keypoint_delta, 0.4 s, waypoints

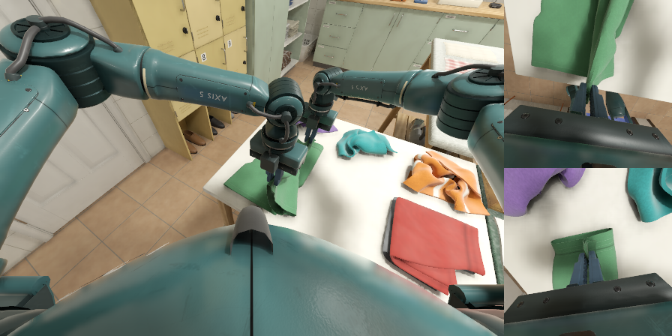R 205 453 492, 0 100 0, 85 0 -53, 6. L 55 378 265, 2 100 -2, 84 -2 -53, 9. Base. Head 0 52. Camera 1332, 0 78 62, 100 0 0

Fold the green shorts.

R489504507511501493503500498 L471519519497500500505500496 B500499500 E499499
